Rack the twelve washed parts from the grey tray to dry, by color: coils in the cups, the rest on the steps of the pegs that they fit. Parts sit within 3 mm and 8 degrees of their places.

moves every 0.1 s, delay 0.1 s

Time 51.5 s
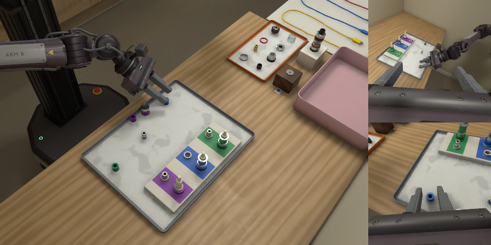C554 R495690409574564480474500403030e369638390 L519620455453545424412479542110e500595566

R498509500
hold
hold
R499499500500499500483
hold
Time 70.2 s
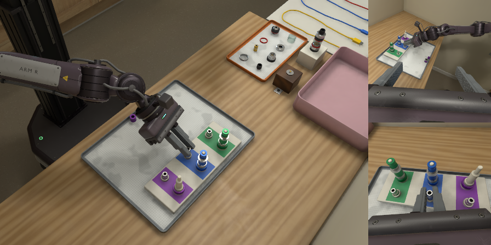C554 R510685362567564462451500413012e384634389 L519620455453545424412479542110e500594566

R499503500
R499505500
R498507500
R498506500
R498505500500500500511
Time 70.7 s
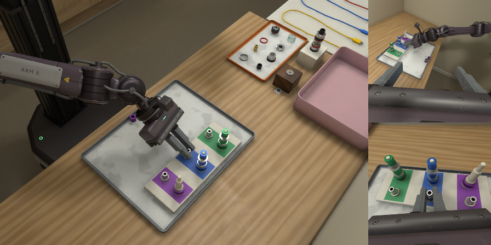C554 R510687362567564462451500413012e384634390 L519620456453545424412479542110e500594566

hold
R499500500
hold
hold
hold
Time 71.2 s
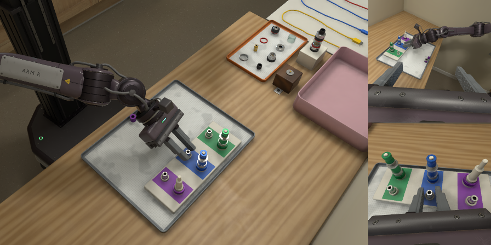C554 R510688362567564462451500413023e384635390 L519620455453545424412479542110e500594566

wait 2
R493495505500500500509
R486492511500501500500
R479491521500503500500
R473492529500504500500
R470495535500505500500
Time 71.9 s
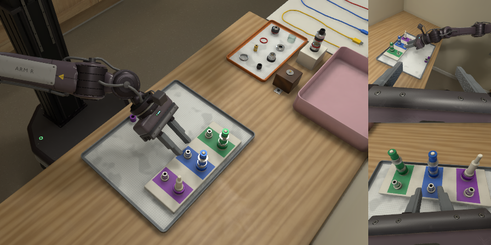C554 R505686367566564461449500414032e379635389 L519620455453545424412479542110e500594566

R470497538500505500500
R471498540500505501500
R472500539500506501500e489503502
R474501537500506500500
R476503534500505500500
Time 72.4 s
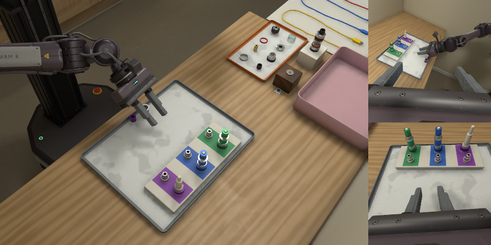C554 R489684387562564455441499419032e368636389 L519620455453545424412479542110e500595566

R481504524500503500500
R488504515
R494503507
hold
hold
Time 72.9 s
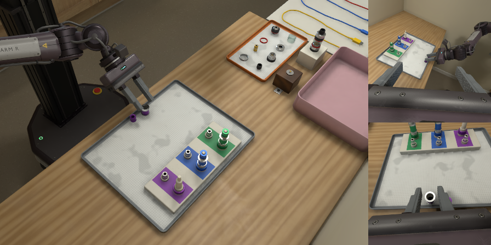C554 R480686399559565452437500422032e368634386 L519620455453545424412479542110e500595566

hold
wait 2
R499507501
R499516501
R499518500
R499515500
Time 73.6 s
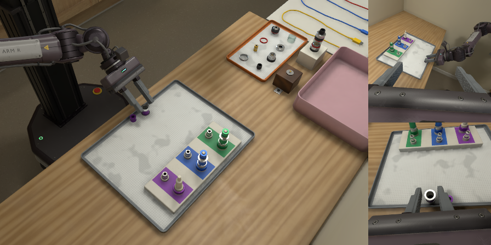C554 R480690399559565452437500422032e369634387 L519620455453545424412479542110e500595566

R498509500
hold
hold
R499499501500500500488
hold
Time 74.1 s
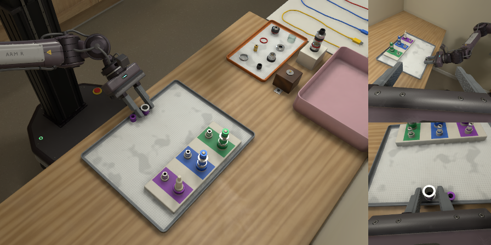C554 R480694399559565452437500422032e370635387 L519620455453545424412479542110e500595566

hold
hold
hold
hold
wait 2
R500494495
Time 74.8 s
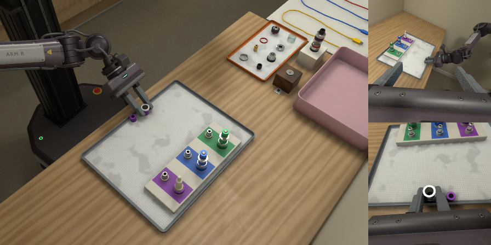C554 R480694399559565452437499422023e370635387 L519620455453545424412479542110e500595566

R503487488
R507483477
R510482467
R513481461
R514481458e501505506
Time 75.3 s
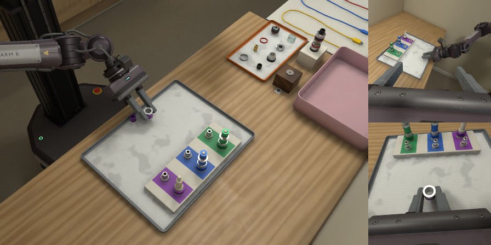C554 R484688390559565452437499422023e367635387 L519620456453545424412479542110e500595566

R515481457
R514482458
R515482457
R515483456
R515483456
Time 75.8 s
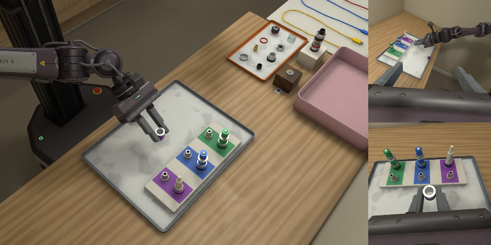C554 R493678366559565452437499422023e370635388 L519620455453545424412479542110e500594566

R514484457
R513487459
R512489463
R509493472
R506497481
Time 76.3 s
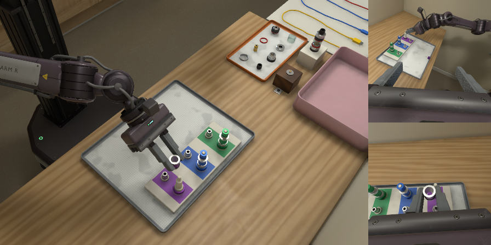C554 R502671344559565452437500422023e381631386 L519620455453545424412479542110e500594566

R502499491
hold
hold
hold
R499508500
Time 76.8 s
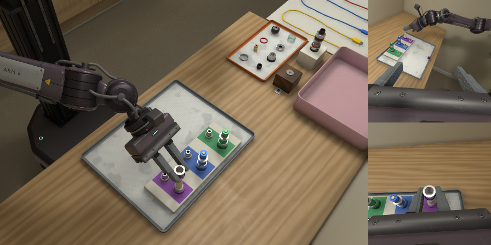C554 R504671338559565452437500422023e384629385 L519620455453545424412479542110e500594566

R499515500
R499516501
R498513501e505505505
R498513501
R498515500
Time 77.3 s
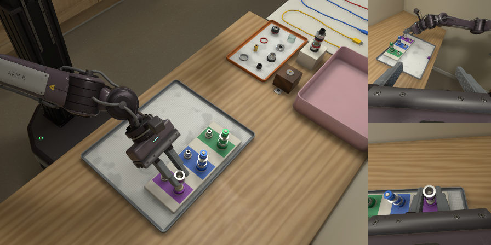C554 R504677338559565452437500422023e385631387 L519620455453545424412479542110e500594566

R499514500
R499512500
R498508500
R498504501501500500511
hold
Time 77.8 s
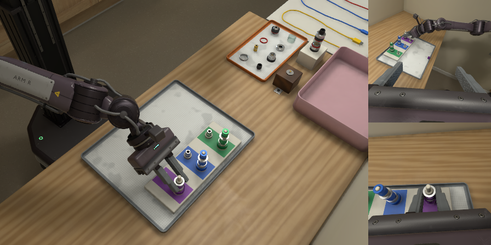C554 R504684338559565452437500422023e386632388 L519620455453545424412479542110e500594566

hold
R499500500
hold
hold
hold
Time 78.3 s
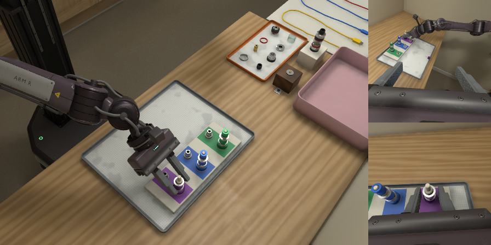C554 R504685338559565453437500422034e386632388 L519620455453545424412479542110e500594566

hold
hold
R495492503
R491484507
R486475513500501500500
R482470519500501500497
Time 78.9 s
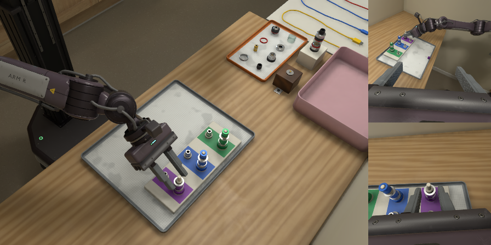C554 R502680340559565452437500422034e383632387 L519620455453545424412479542110e500594566

R479471527500501500500
R478478535500502500500e479507503
R478486540
R477493543500502500500
R477497544
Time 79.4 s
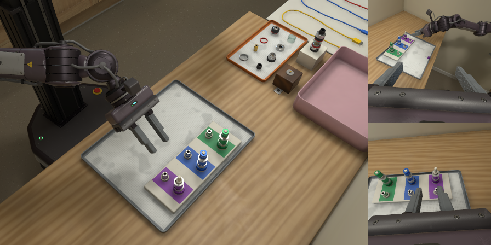C554 R491668358558565451435500424031e370634387 L519620455453545424412479542110e500594566

R477500545500502500500
R477502544
R477505543501501501500
R479512542501502501500
R481519539500502500500
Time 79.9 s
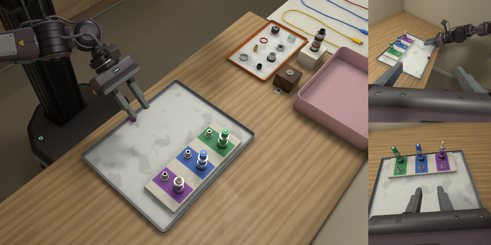C554 R478670382556566449433500426031e360634387 L519620455453545424412479542110e500594566

R485528528
R490534517500501500500
R494530509
R496520504
R497510502
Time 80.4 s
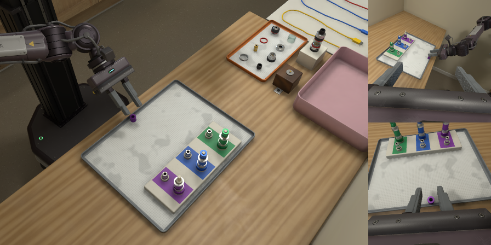C554 R472684392555565448431500427031e364626380 L519620455453545424412479542110e500594566

hold
hold
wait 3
R499500501
hold
hold
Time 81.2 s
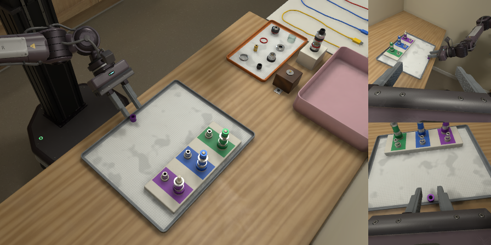C554 R472686393555565448431500427031e365626380 L519620455453545424412479542110e500594566

hold
R499507500
R499514500
R499515500
R499512501
R498507501
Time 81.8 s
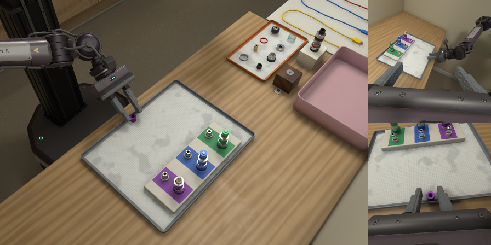C554 R472691393555565448431500427031e367626381 L519620455453545424412479542110e500594566

hold
hold
R499500500500500500482
hold
hold
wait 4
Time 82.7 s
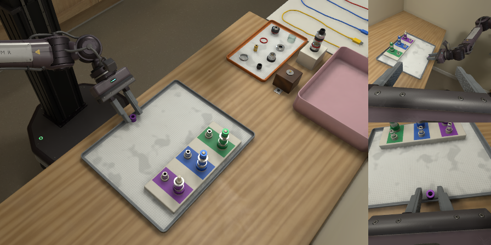C554 R472693393555566448431500427031e367627381 L519620455453545424412479542110e500594566

hold
hold
hold
R501494495
R505487489
R510483481500499500500e491507505
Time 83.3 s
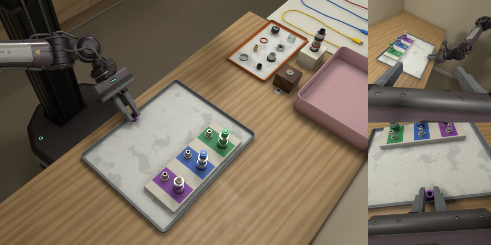C554 R473692392555565448431500427016e367627381 L519620455453545424412479542110e500594566

R515482472
R517482465500499500500
R520480462500498500500
R520481461
R521482461500498499500
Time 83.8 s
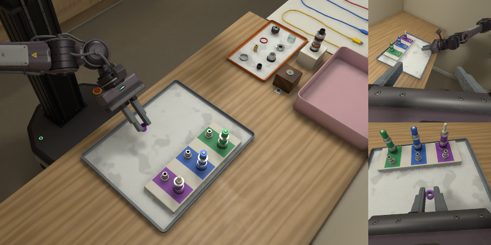C554 R482682376556566449433500426016e365629383 L519620455453545424412479542110e500594566

R521482461500498499500
R521483461500498500500
R521483461
R521484462500499500500
R519486463500498500500
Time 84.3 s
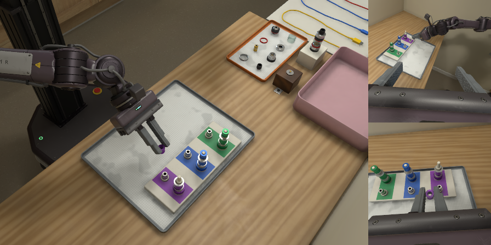C554 R495673355557566451435500424016e374628382 L519620455453545424412479542110e500594566

R517489467
R513494475
R508498484
R502499492
hold
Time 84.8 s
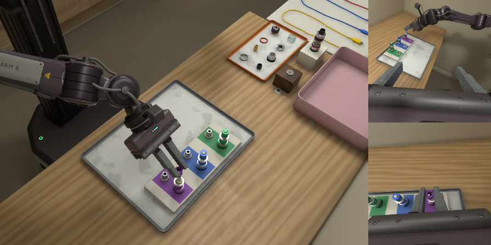C554 R504669339558566452436500423016e384624382 L519620455453545424412479542110e500594566

hold
R499499501
hold
R499501500
R499504500
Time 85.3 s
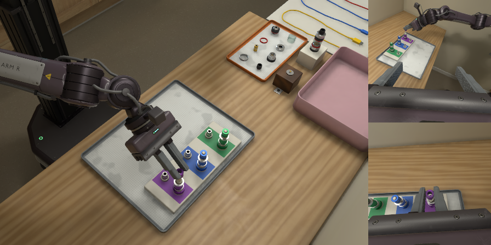C554 R504669339558566452436500423016e385624382 L519620455453545424412479542110e500594566

R499506501
R498507501
R498509500
R499511500
R499507500
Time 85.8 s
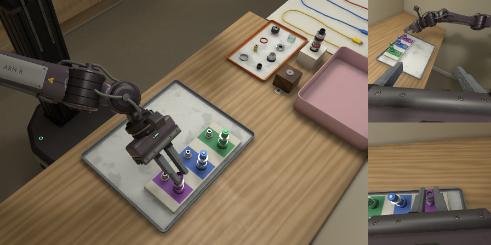C554 R504674338558566452436500423016e385624382 L519620455453545424412479542110e500594566

R498504501500500500511
hold
hold
hold
hold
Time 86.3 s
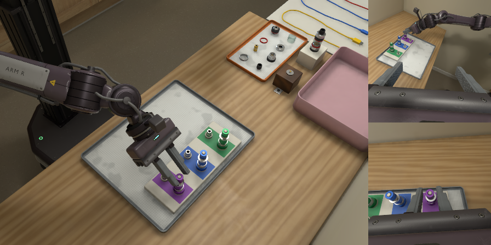C554 R504676339558566452436500423027e385625383 L519620455453545424412479542110e500594566

R499499500
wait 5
R498498500
hold
R498499500
hold
hold
R493494505500500499540
R487488510500500499540
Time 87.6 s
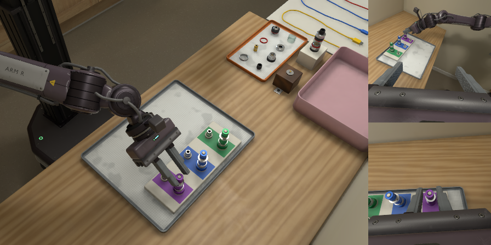C554 R504676339558566452436500423027e385625383 L519620455453545424412479542110e500594566

R478483517500500500540
R472480524500500500540
R469481527500500500540e471503498
R470483526
R476487520
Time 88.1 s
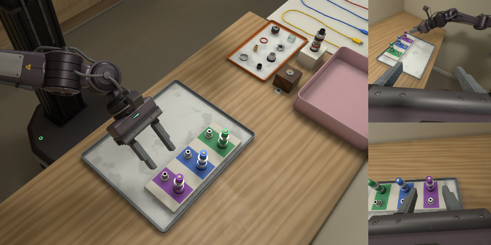C554 R492667348559565452436500423059e371625380 L519620455453545424412479542110e500595566

R484491513
R492496506
hold
hold
hold
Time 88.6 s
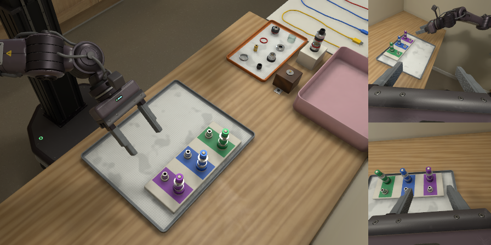C554 R485663354558565452436500423070e364625380 L519620455453545424412479542110e500595566

hold
hold
R499499501
hold
hold
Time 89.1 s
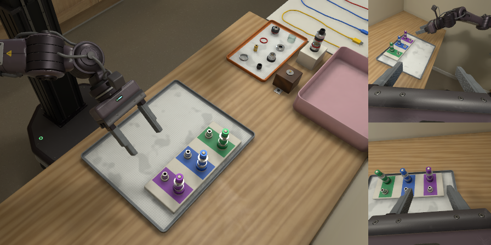C554 R485663354558566452436500423070e364625380 L519620455453545424412479542110e500595566

hold
hold
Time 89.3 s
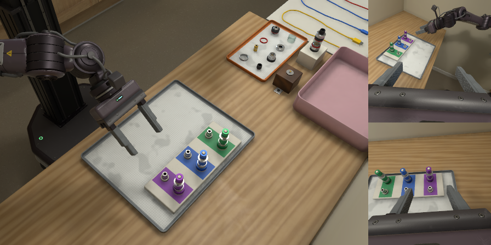C554 R485663354558566452436500423070e364625380 L519620455453545424412479542110e500595566

hold
hold
hold
hold
hold
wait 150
done
